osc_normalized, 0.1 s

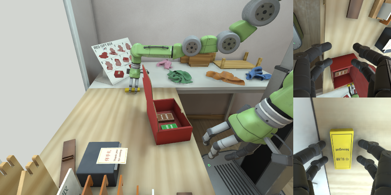R 653 -425 798, 15 -1 -99, 13 99 0, 62, tips 18 -39 146, 18 39 147, -18 39 146, -18 -39 147. L 480 234 928, 34 -26 -90, 94 0 35, 40, tips 18 28 147, 18 -28 147, -18 -28 147, -18 28 146. Base. Camera 718 470 1258, -15 -85 -51, -98 18 -1

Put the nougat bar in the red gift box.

[0.000, 0.000, 0.000, 0.000, 0.000, 0.000, 0.18, 0.000, 0.008, 0.000, 0.000, -0.006, 0.000, 0.000, -0.006, 0.000, 0.000, 0.006, 0.000, 0.000, 0.000, 0.000, 0.000, 0.000, 0.000, 0.36, 0.000, 0.000, 0.000, 0.000, 0.000, 0.000, 0.000, 0.000, 0.000, 0.000, 0.000, 0.000, 0.000, 0.000, 0.000]
